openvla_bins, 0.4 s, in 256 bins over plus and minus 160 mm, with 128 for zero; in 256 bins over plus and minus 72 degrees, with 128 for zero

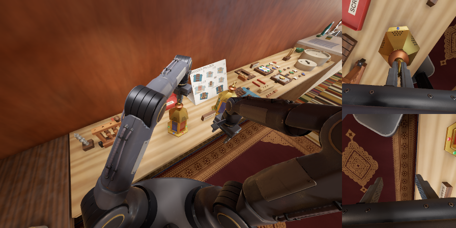R 256 113 616, 0 65 76, -55 -64 54, 68. L 51 -80 694, 0 65 76, 80 46 -38, 5. Base. Head 0 50. Camera 769, 0 -64 -77

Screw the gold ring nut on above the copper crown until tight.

128 128 128 128 128 128 157 129 130 131 128 162 168 1 128 128 128 128 128
